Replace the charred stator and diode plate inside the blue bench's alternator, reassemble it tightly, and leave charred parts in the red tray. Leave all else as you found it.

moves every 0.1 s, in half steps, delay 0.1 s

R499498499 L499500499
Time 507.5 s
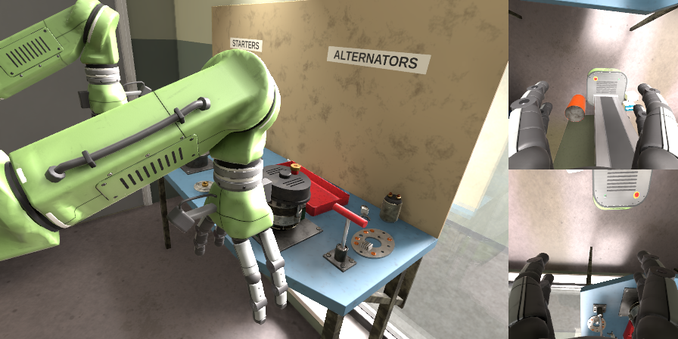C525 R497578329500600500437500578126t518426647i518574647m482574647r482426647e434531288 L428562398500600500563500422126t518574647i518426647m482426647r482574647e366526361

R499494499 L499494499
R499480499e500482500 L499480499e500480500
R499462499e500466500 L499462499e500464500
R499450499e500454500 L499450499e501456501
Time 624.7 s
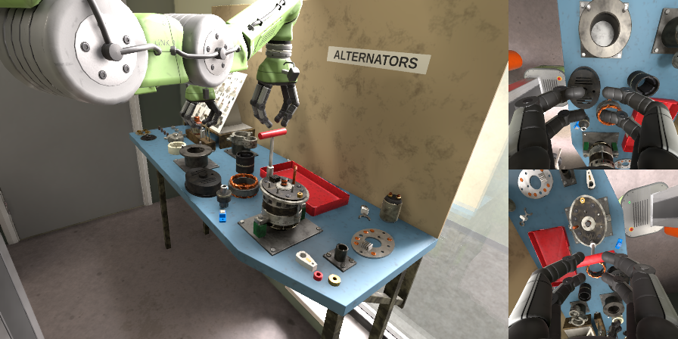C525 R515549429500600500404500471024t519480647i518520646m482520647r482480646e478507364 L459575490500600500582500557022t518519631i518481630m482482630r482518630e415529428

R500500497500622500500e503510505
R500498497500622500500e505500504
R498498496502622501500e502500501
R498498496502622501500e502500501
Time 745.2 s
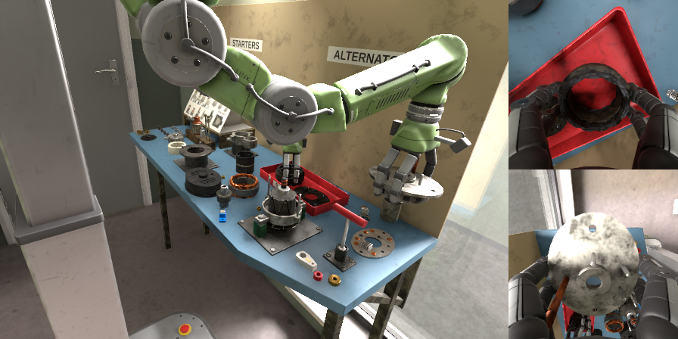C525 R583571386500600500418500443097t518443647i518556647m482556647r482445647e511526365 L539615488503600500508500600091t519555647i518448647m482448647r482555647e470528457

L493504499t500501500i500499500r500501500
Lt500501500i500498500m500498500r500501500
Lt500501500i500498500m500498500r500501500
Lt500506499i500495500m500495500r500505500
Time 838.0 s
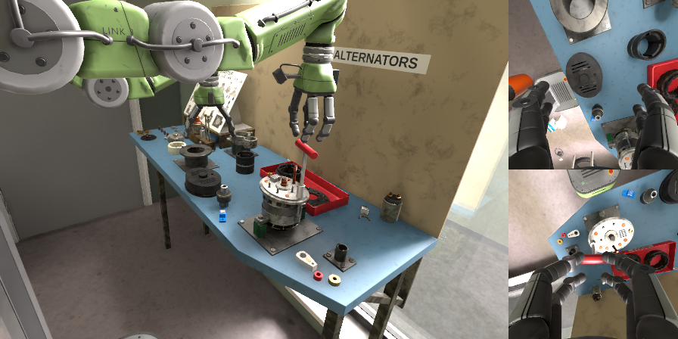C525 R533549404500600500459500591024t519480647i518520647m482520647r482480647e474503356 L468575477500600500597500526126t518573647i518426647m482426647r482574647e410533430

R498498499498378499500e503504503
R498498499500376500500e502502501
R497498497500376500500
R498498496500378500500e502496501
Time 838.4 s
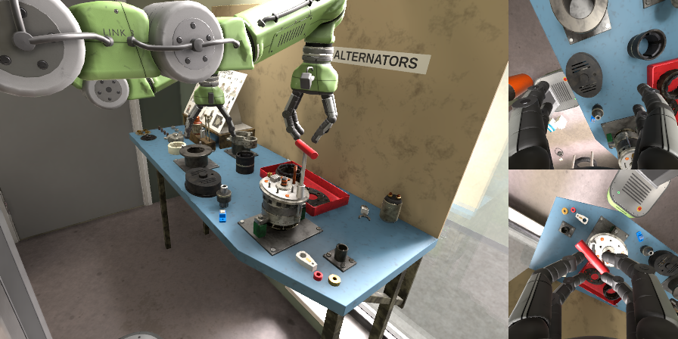C525 R533549404500600500404500526024t519480647i518520647m482520647r482480647e474503356 L468575477500600500597500526126t518573647i518426647m482426647r482574647e410533430

R498498499498378499500e503502503
R498500499498378499500e503506503
R498500499500378500500e502500501
R498500499500378500500e502498501
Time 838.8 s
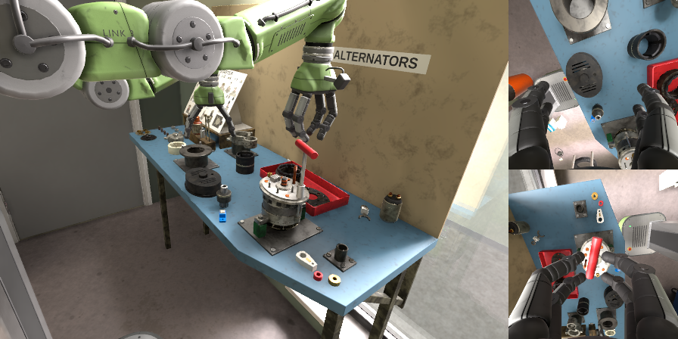C525 R533549404500600500418500442024t519480647i518520647m482520647r482480647e474503356 L468575477500600500597500526126t518573647i518426647m482426647r482574647e410533430

R498498499500378500500e502500501
R497498497500380500500
R497498497500398500500e502504501 Le502498501
R497498497500422500500
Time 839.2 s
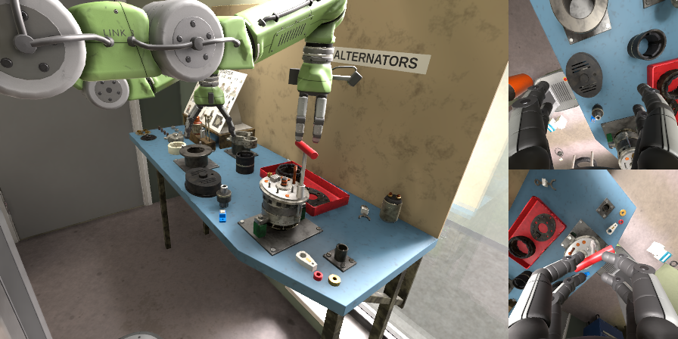C525 R533549404500600500492500400024t519480647i518520647m482520647r482480647e474502356 L468575477500600500597500526126t518573647i518426647m482426647r482574647e410533430

R498498499501456498500
R500500497501482498500
hold
R498498499
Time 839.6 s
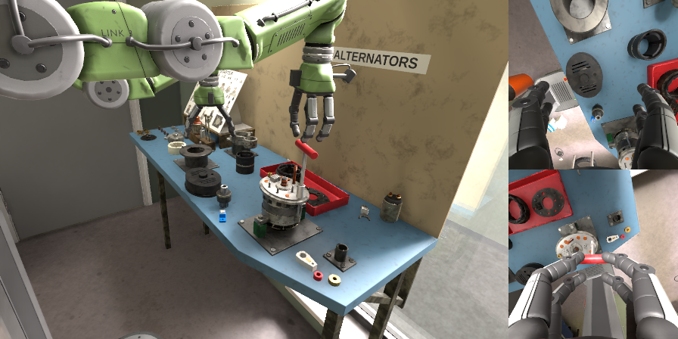C525 R533549404501600500529500404024t519480647i518520647m482520647r482480647e474503356 L468575477500600500597500526126t518573647i518426647m482426647r482574647e410533430

R498500499500502500500
R498514499
R498530499499502502500
R498538499499508502500
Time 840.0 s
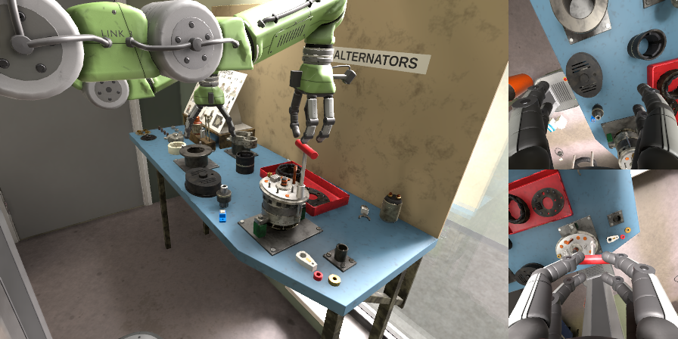C525 R533550404501600500528500404024t519480647i518520647m482520647r482480647e474503356 L468575477500600500597500526126t518573647i518426647m482426647r482574647e410533430

R499536502500522500500
R497522500500556500500
R497508497500590500500
R497500497501610498500i500499500
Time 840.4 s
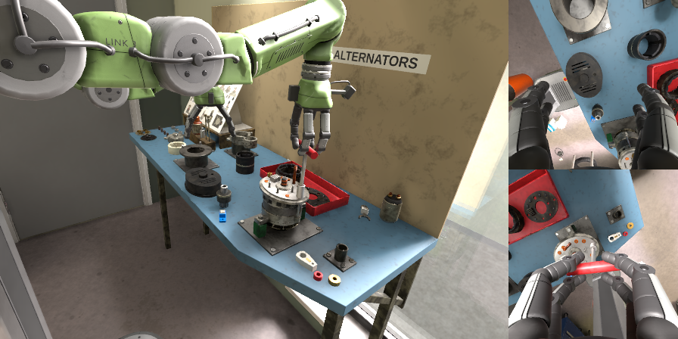C525 R533557404500600500509500400024t519480647i518520647m482520647r482480647e474508356 L468575477500600500597500526126t518573647i518426647m482426647r482574647e410533430

R498500499501614498500
R498498499500616500500r500500499
R500498497500616500500
R498500499500616500500
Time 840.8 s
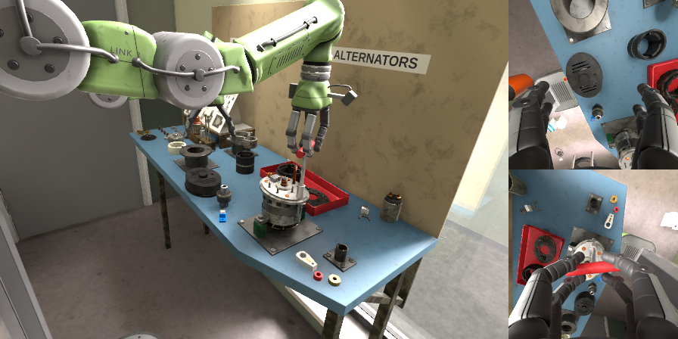C525 R533557404500600500435500424024t519480647i518520647m482520647r482480647e475512356 L468575477500600500597500526126t518573647i518426647m482426647r482574647e410533430

R498500499500616500500
R498498499500616500500
R498498499500616500500e503506503
R498498499500616500500r500499501
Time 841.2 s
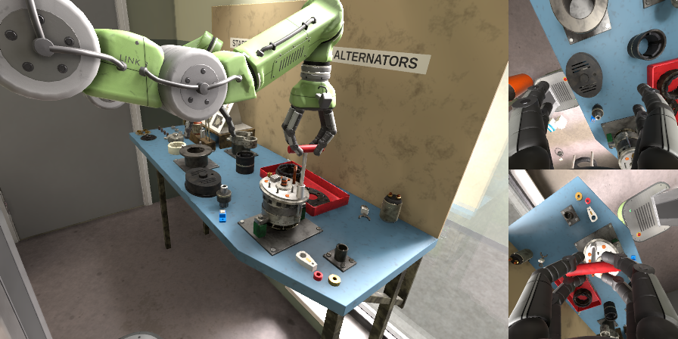C525 R533557404500600500400500497024t519480647i518520647m482520647r482480646e476517357 L468575477500600500597500526126t518573647i518426647m482426647r482574647e410533430

R498498499500614500500e503500503
R498498499500614500500e503498503
R498500499500616500500e503498503
R497500497502618501500r500501500e502500501
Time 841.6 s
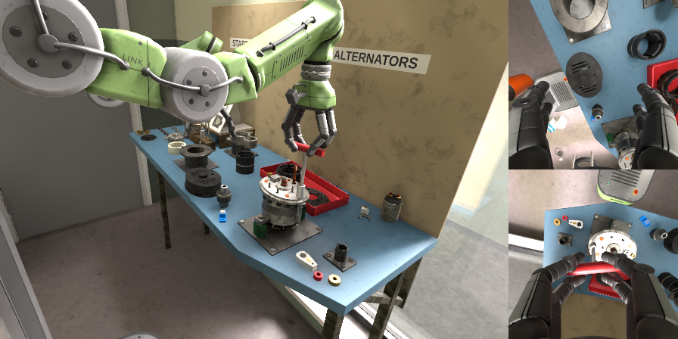C525 R533557404500600500430500571024t519480647i518520647m482520647r482479647e476517357 L468575477500600500597500526126t518573647i518426647m482426647r482574647e410532430

R498498499500616500500i500501500e502500501
R498498499500614500500e502500501
R498500499500616500500e502500501
R500500497500616500500e500500500
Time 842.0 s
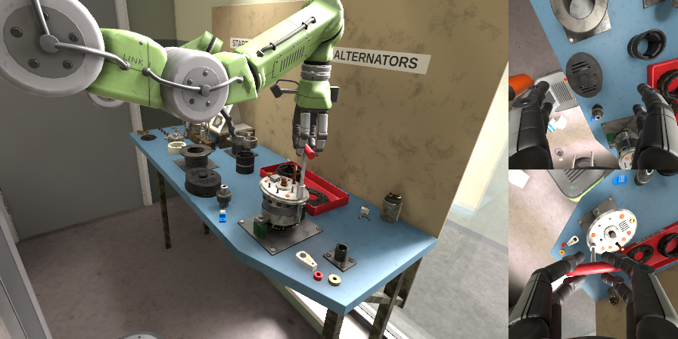C525 R533557404500600500506500600024t519480647i518520647m482520647r482480647e476517357 L468575477500600500597500526126t518573647i518426647m482426647r482574647e410532430

R498498499500616500500e502502501
R498498499501616498500e502502501
R498498499501610498500e500500500
R497498497500592500500
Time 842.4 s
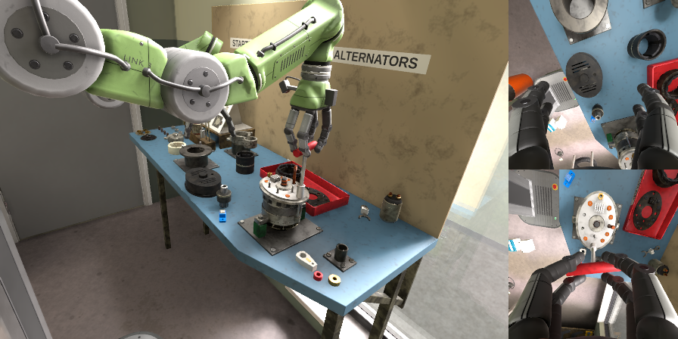C525 R533557404500600500578500563024t519480647i518520646m482520647r482480647e476517357 L468575477500600500597500526126t518573647i518426647m482426647r482574647e410533430

R497498497500564500500r500500499
R498488499500522500500
R498476499500484500500
R498462499500464500500e502458501
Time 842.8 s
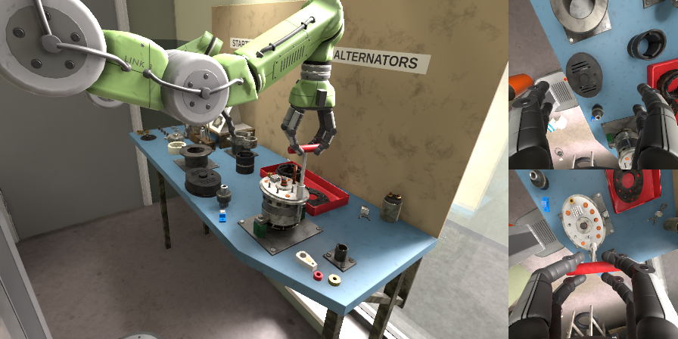C525 R533556404500600500598500521024t519480647i518520646m482520647r482480646e476517358 L468575477500600500597500526126t518573647i518426647m482426647r482574647e410532430

R498456499500456500500r500500501e498444499
R498468499500428500500e497448497
R498486496500398500500e495464496
R500496497500382500500e497474497
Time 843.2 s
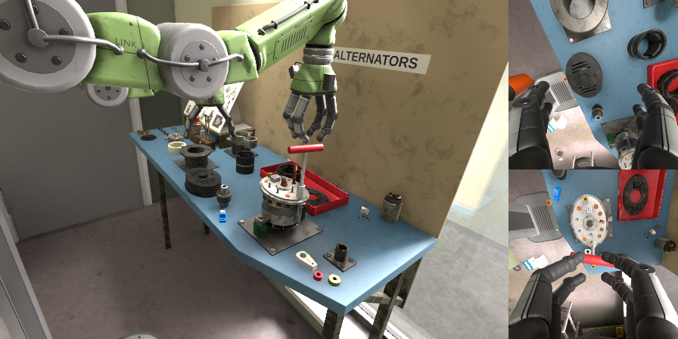C525 R533549404500600500584500554024t519480647i518520646m482520647r482480647e476508357 L468575477500600500597500526126t518573647i518426647m482426647r482574647e410532430

R498500499500380500500
R498500499500380500500
R498498499500382500500
R498498499500380500500e502496501
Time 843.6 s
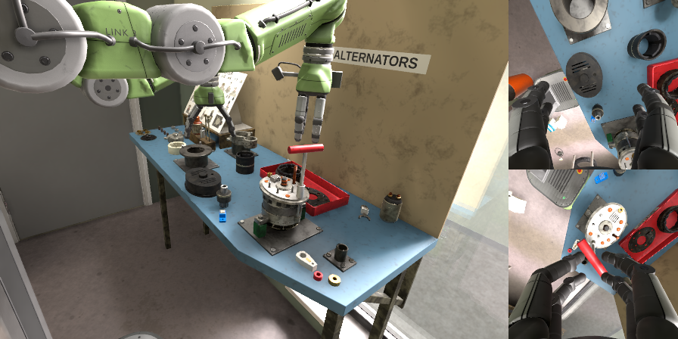C525 R533549404500600500515500599024t519480647i518520646m482520647r482480647e475503356 L468575477500600500597500526126t518573647i518426647m482426647r482574647e410532430

R497498497500380500500
R497500497500380500500e503502503
R498498499500380500500e503504503
R498500499500380500500
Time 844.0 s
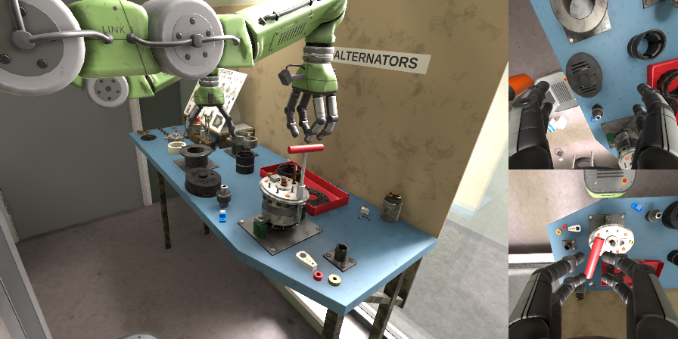C525 R533549404500600500435500576024t519480647i518520646m482520647r482480647e474502356 L468575477500600500597500526126t518573647i518426647m482426647r482574647e410532430

R498498499500380500500e503500503 Le502498501
R497498497500380500500e503502503
R498498499500380500500e503500503
R498498499500380500500e502498501
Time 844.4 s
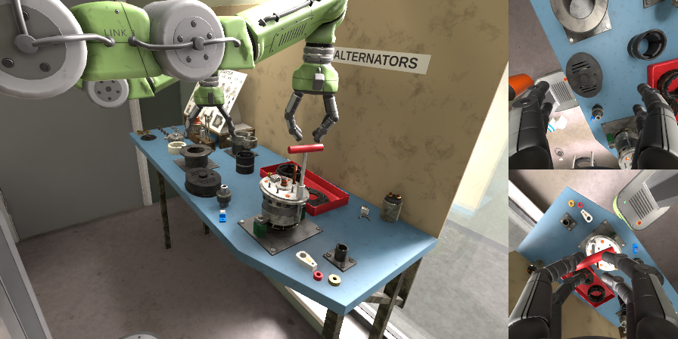C525 R533549404500600500400500500024t519480647i518520646m482520647r482480647e475503356 L468575477500600500597500526126t518573647i518426647m482426647r482574647e410533430

R498500499500380500500e502500501
R498500499500378500500e502500501
R498498499500378500500e502500501
R497498497500380500500e502500501
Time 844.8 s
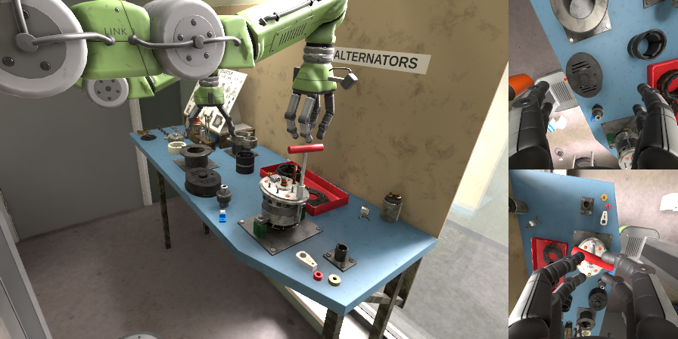C525 R533549404500600500435499424024t519480647i518520646m482520647r482480647e475502356 L468575477500600500597500526126t518573647i518426647m482426647r482574647e410532430

R497498497501384498500e502504501
R498498499501400498500
R498500499500424500500e503500503
R498498499500458500500
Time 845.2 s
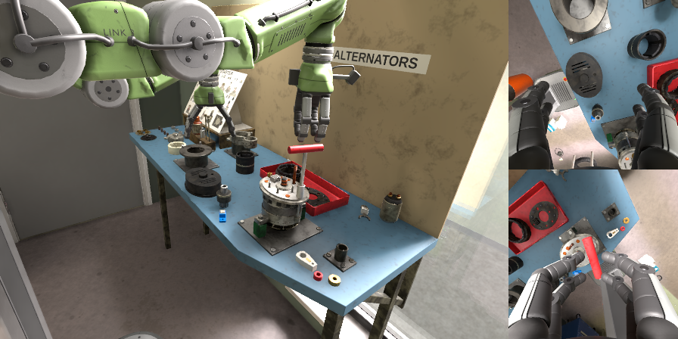C525 R533549404500600500511500401024t519480647i518520646m482520647r482480647e474502356 L468575477500600500597500526126t518573647i518426647m482426647r482574647e410533430

R498498499500484500500
hold
hold
R497516497
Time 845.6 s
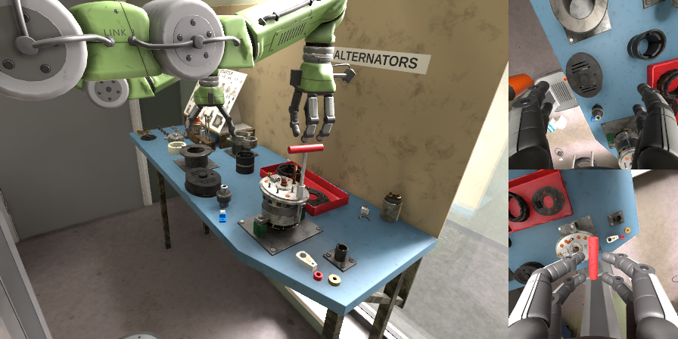C525 R533549404500600500530500405024t519480647i518520646m482520647r482480647e475502356 L468575477500600500597500526126t518573647i518426647m482426647r482574647e410533430

R497532497502504501500
R497542497502510501500
R500538497500522500500
R500524497500554500500
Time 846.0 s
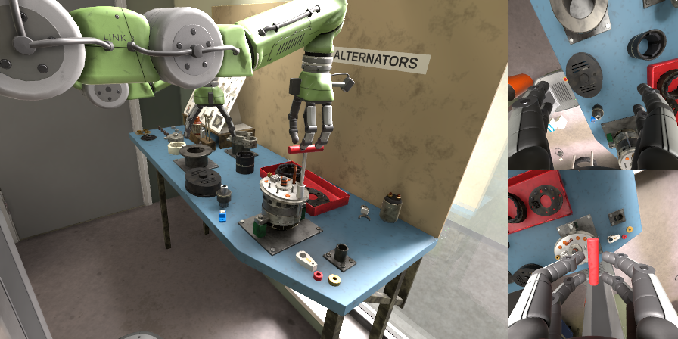C525 R533554404499600500527500404024t519480647i518520646m482520647r482480647e474506356 L468575477500600500597500526126t518573647i518426647m482426647r482574647e410533430

R498506499501588498500
R498498499501608498500
R497498497500614500500t499500500
R500498497500616500500
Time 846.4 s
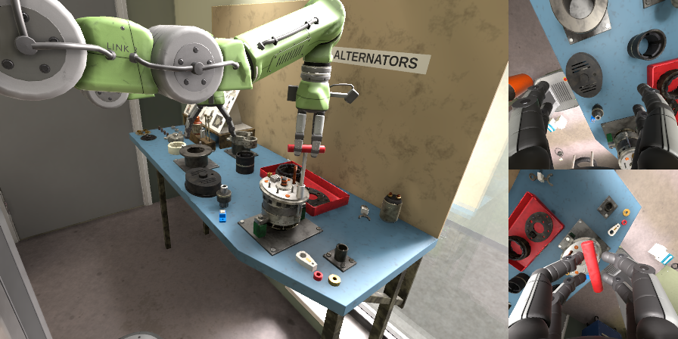C525 R533558404500600500473500404024t519480647i518520646m482520647r482480647e474510356 L468575477500600500597500526126t518573647i518426647m482426647r482574647e410533430

R498498499500618500500
R498500499500618500500
R498500499499616502500m500500499
R498498499499616502500
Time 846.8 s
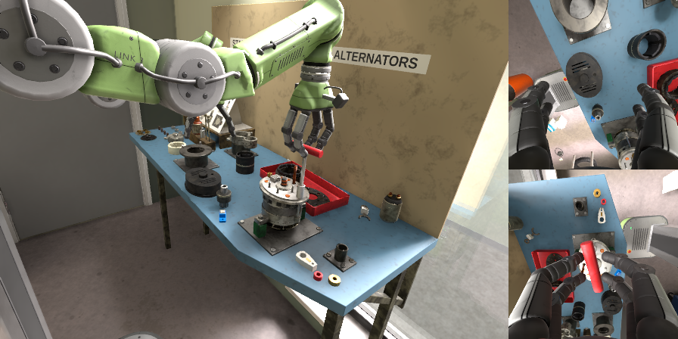C525 R533558404500600500410500456025t518480647i518520646m482520647r482480647e475515356 L468575477500600500597500526126t518573647i518426647m482426647r482574647e410533430

R498498499500616500500e503508503
R498498499500618500500
R497498497500618500500m500499500e503502503
R498498499500618500500e500498500
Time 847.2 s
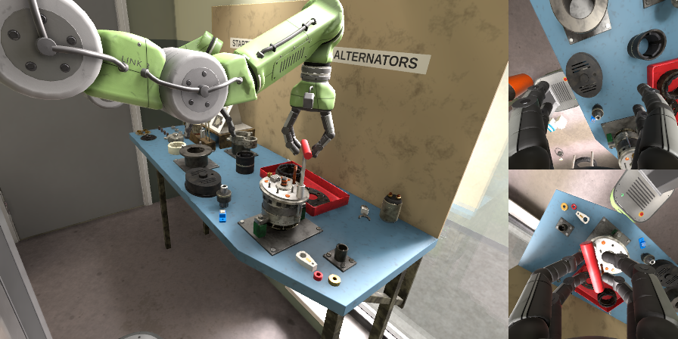C525 R533558404500600500407500537025t518480647i518520646m482521646r482480647e476517357 L468575477500600500597500526126t518573647i518426647m482426647r482574647e410533430

R498498499500616500500
R498500499500616500500e503502503
R498498499500612500500m500498500e503502503
R498498499500592500500t501500500e502498501
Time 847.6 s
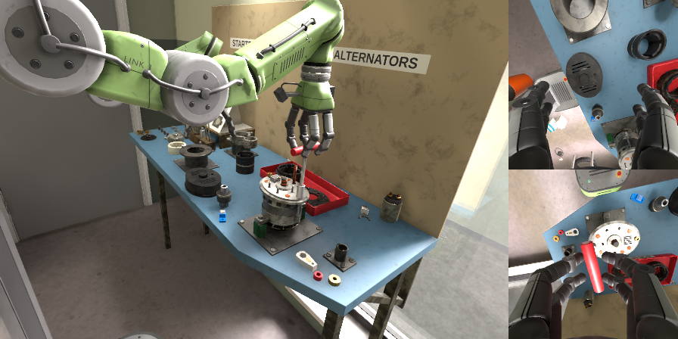C525 R533558404500600500466500594025t518480647i518520646m482521647r482480647e476518357 L468575477500600500597500526126t518573647i518426647m482426647r482574647e410532430

R498498499500564500500
R498498499500518500500
R497500497500480500500
R487498497501472498500m500500499
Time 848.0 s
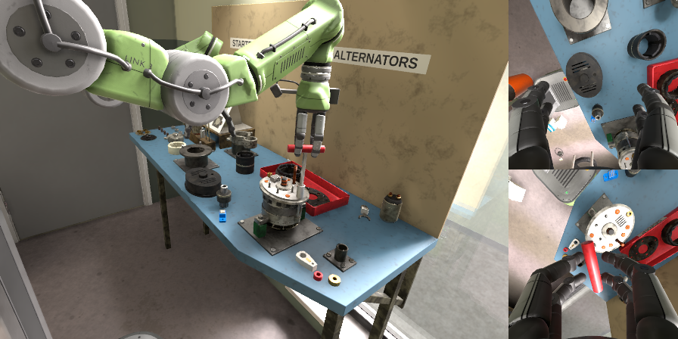C525 R533558404500600500511500599025t519480647i518520646m482519647r482480647e476518357 L468575477500600500597500526126t518573647i518426647m482426647r482574647e410532430

R478498498501480498500m500501500
R481498497500490500500
hold
hold
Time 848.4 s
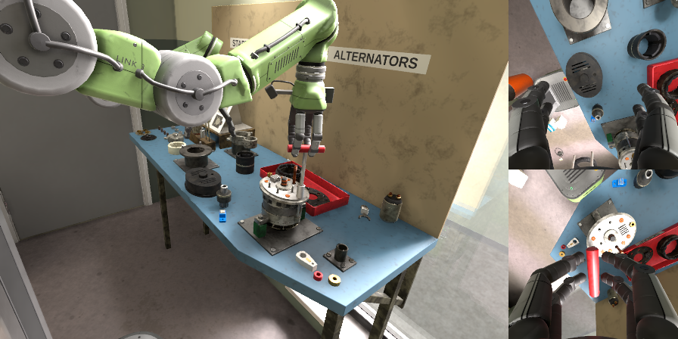C525 R530557404500600500496500600025t519480647i518520646m482520646r482480647e474518356 L468575477500600500597500526126t518573647i518426647m482426647r482574647e410532430

hold
hold
hold
Rt499506500i500495500m500495500r500506500
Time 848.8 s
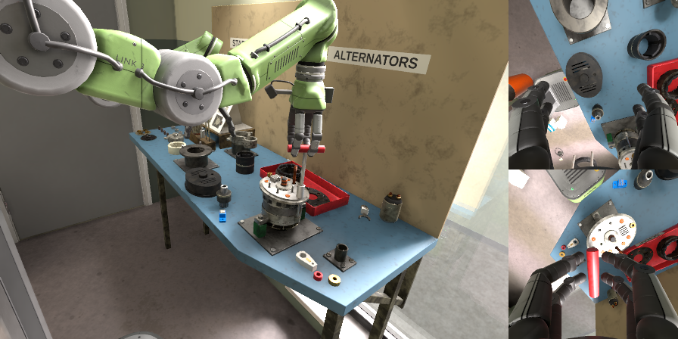C525 R530558404500600500496500600025t519480647i518520646m482520647r482480647e474518356 L468575477500600500597500526126t518573647i518426647m482426647r482574647e410532430

hold
Rt500506500m500495500r500506500
Rt500506500i500495500m500495500r500506500
Rt500502499i500498499m500498499r500503499
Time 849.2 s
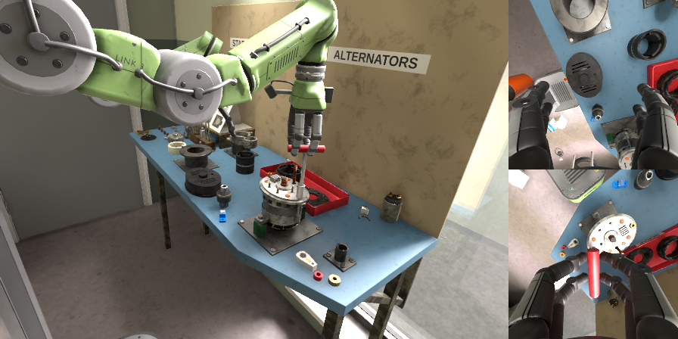C525 R530557404500600500496500600016t518485647i518517647m482517647r482485647e474518356 L468575477500600500597500526126t518573647i518426647m482426647r482574647e410532430

Rt500513494i500481492m500480492r500520491
Rt500524486i500465480m500465479r500535478
Rt500532480i500457470m500456469r500543468
R498490499
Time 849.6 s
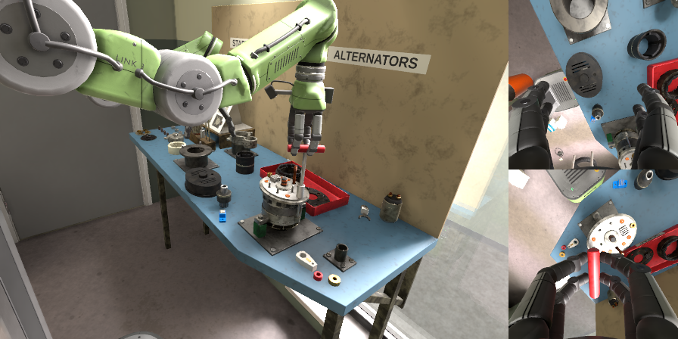C525 R530558404500600500496500600012t518487646i518515646m482514646r482487646e474518356 L468575477500600500597500526126t518573647i518426647m482426647r482574647e410532430

R498478499m500458471r500542471e502478501
R498466499t500529482i500458472e502464501
R497460497e502460501
R497458497500496500500e502460501
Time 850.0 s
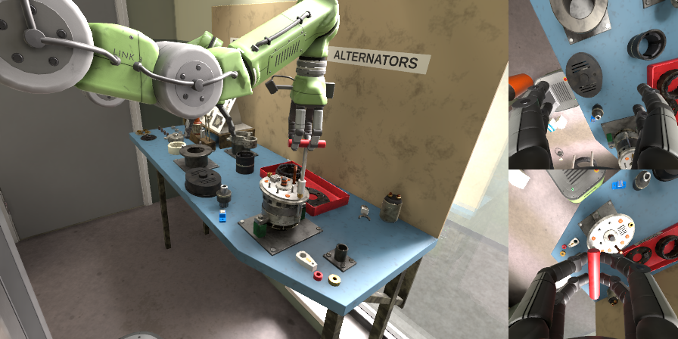C525 R530554404500600500496500600010t518488646i518514645m482514646r482488646e474514356 L468575477500600500597500526126t518573647i518426647m482426647r482574647e410532430

R497454500500490500500e503460503
R496460507500468500500e503464505
R492472516500436500500e501468508
R487482525500408500500e501474511
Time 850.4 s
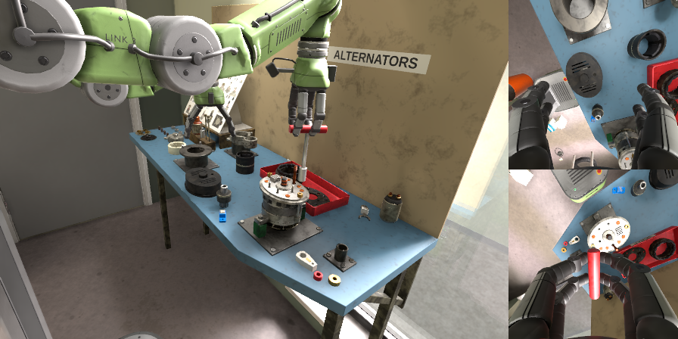C525 R530546405500600500485500599010t518488646i518514645m482514646r482488646e474506357 L468575477500600500597500526126t518573647i518426647m482426647r482574647e410532430

R484488528500394500500
R484488528500386500500
R484488528500386500500e501486514
R484490528501386498500
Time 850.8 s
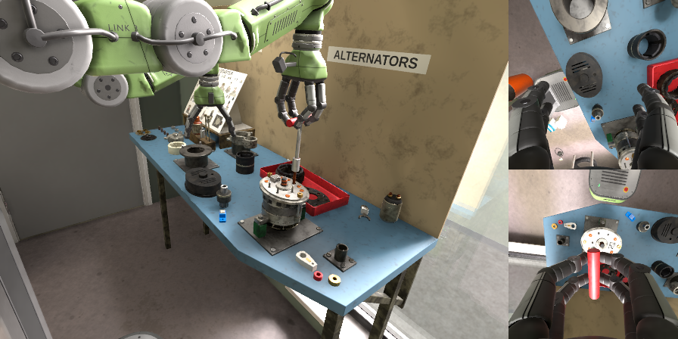C525 R527543411500600500423500564010t518488646i518514645m482514646r482488646e474501359 L468575477500600500597500526126t518573647i518426647m482426647r482574647e410532430

R484492528503386500500e501494517
R484492528502386501500
R484498528500386500500
R484504528501384498500e500494516
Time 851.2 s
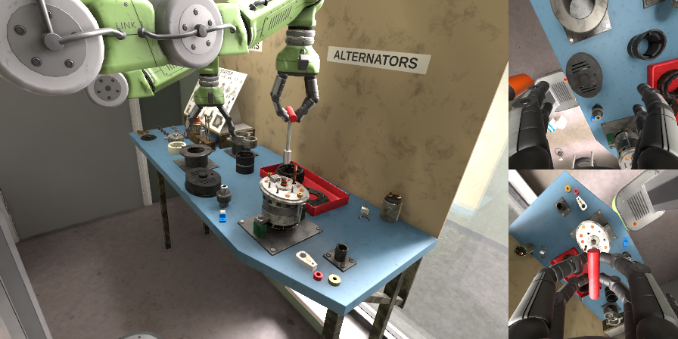C525 R524542417499600500401499488010t518488646i518514645m482514646r482488646e474499362 L468575477500600500597500526126t518573647i518426647m482426647r482574647e410532430

R484514528501386498500e500502516
R484520528501386498500
R484522528502386501500
R485522527502388501500e501502517
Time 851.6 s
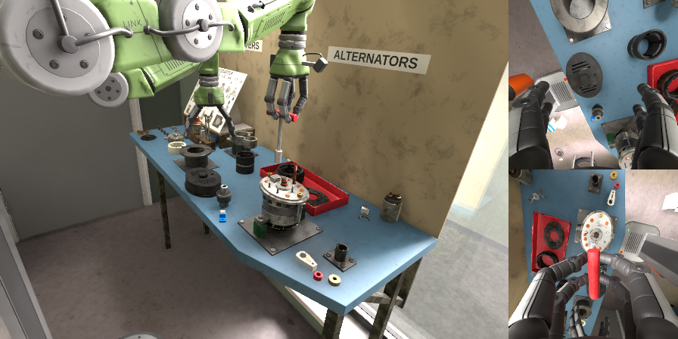C525 R521545423500600500441500419010t518488645i518514645m482514646r482488646e473497365 L468575477500600500597500526126t518573647i518426647m482426647r482574647e410532430

R485520527503394500500e501504517
R488522521501412498500
R491522514501440498500
R493520505500468500500
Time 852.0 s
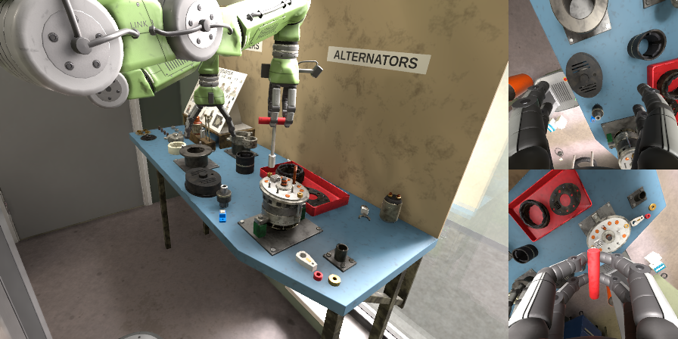C525 R519550429500600500512500401010t518488645i518514645m482514646r482488646e473497368 L468575477500600500597500526126t518573647i518426647m482426647r482574647e410532430

R496508499502488501500
hold
hold
R500498497500500500500
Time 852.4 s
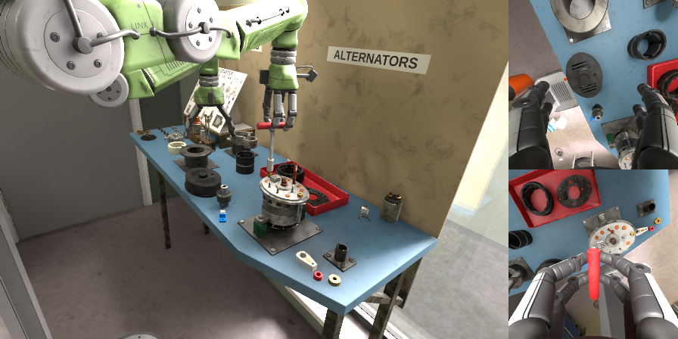C525 R518553430499600500527500404010t518488645i518514645m482514646r482488646e473498368 L468575477500600500597500526126t518573647i518426647m482426647r482574647e410532430

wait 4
R498496496
hold
hold
hold
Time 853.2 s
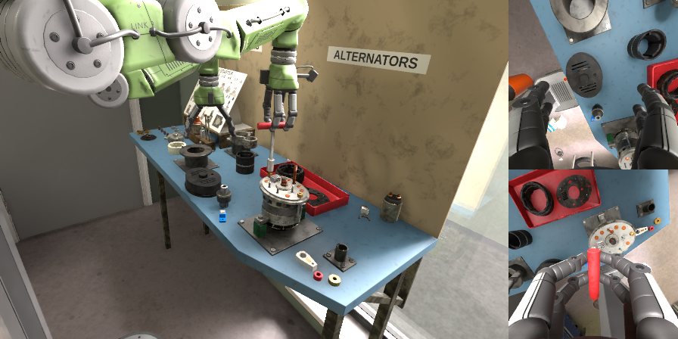C525 R518553430499600500527500404010t518488645i518514645m482514646r482488646e473498368 L468575477500600500597500526126t518573647i518426647m482426647r482574647e410532430

R498504499500498500500
R497512500498496499500
R496514499498496499500
R497512497
R498506496
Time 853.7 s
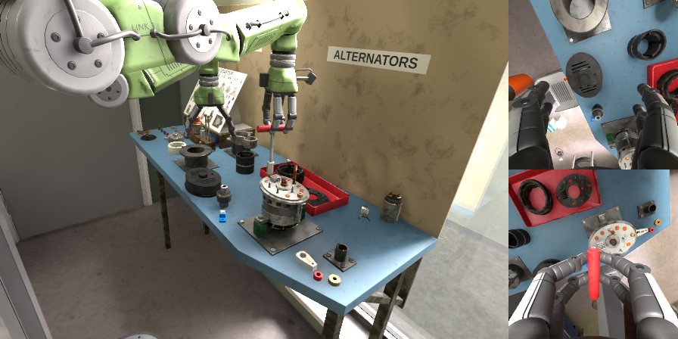C525 R518555430500600499529499404010t518488645i518514645m482514646r482488646e473499368 L468575477500600500597500526126t518573647i518426647m482426647r482574647e410532430

hold
R500498497
hold
R498500499t500522488i500466481m500466480r500533481
R498506499t500508497i500487495m500487495r500512495
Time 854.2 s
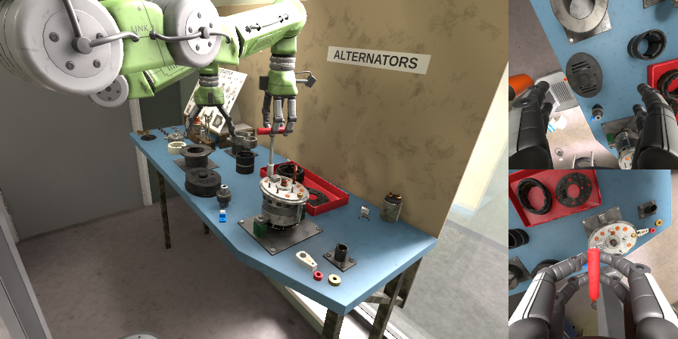C525 R518556430500600499529499404010t518488645i518514645m482514646r482488646e472500368 L468575477500600500597500526126t518573647i518426647m482426647r482574647e410532430

R497510497t500499500i500500501m500500501r500500501
R498508496t500499500i500501500m500501500r500499500
Rt500499499i500502499m500501499r500499499
Rt500499499i500502499m500501499r500499499
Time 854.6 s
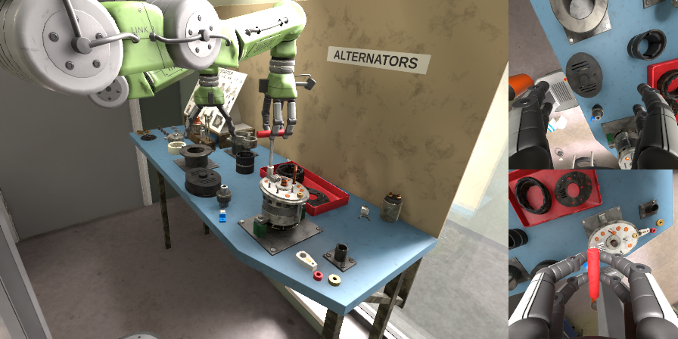C525 R518558430500600499529499404014t518486646i518516646m482516647r482486647e472501368 L468575477500600500597500526126t518573647i518426647m482426647r482574647e410532430

R497500497t500497499i500503499m500503499r500497499
R488496495501510498500t500497500m500503500
R481494492501526498500t500498500i500501500m500502500r500498500
R484496492500560500500t500498501i500500501r500497501
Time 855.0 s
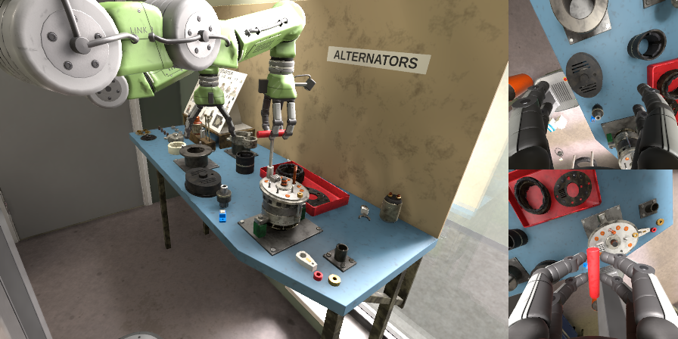C525 R517558430500600499526499404020t518483645i518519645m482518646r482484646e472501368 L468575477500600500597500526126t518573647i518426647m482426647r482574647e410532430

R491496495502594501500i500500501
R497498497500612500500
R500500497500616500500
R500500497500618500500
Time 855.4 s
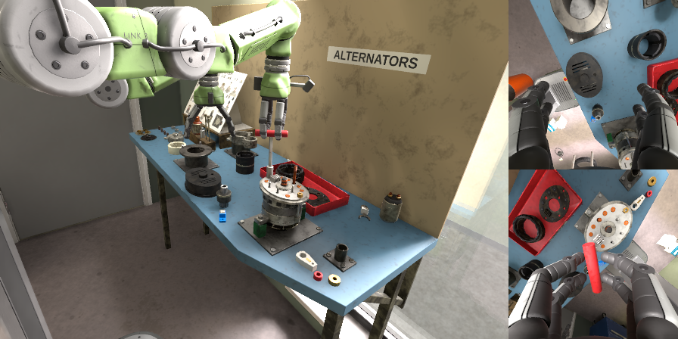C525 R515557429500600500469500405022t518481646i518519646m482519646r482481646e471505367 L468575477500600500597500526126t518573647i518426647m482426647r482574647e410532430

R500500497500618500500
R498498499500618500500
R498498499500618500500
R497498497500618500500
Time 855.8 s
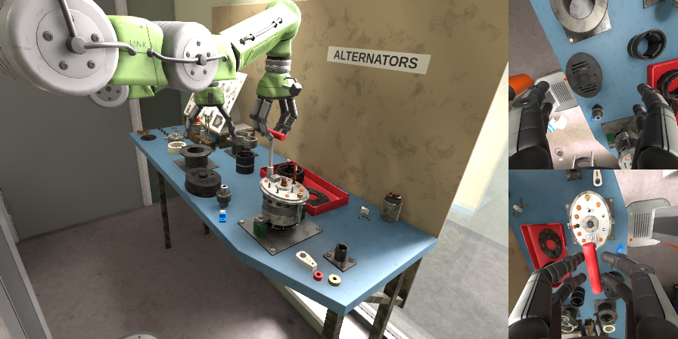C525 R515557429500600500408500460022t518481646i518519646m482519646r482481646e471509367 L468575477500600500597500526126t518573647i518426647m482426647r482574647e410532430

R497500497500618500500e502512501
R498498499500618500500
R498498499500616500500
R500498497501618498500
